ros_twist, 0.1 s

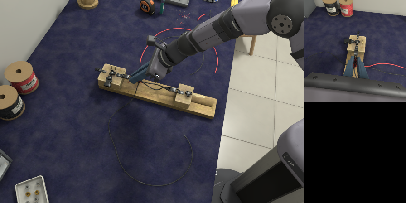R 329 -543 66, 45 -38 -81, -70 -71 -6, 13. Camera 612 -29 853, -31 -43 -85, -87 49 7

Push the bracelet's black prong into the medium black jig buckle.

twist: {linear: {x: 0.000, y: 0.000, z: 0.000}, angular: {x: 0.02, y: 0.04, z: -0.02}}
gripper: {position: 0.046}
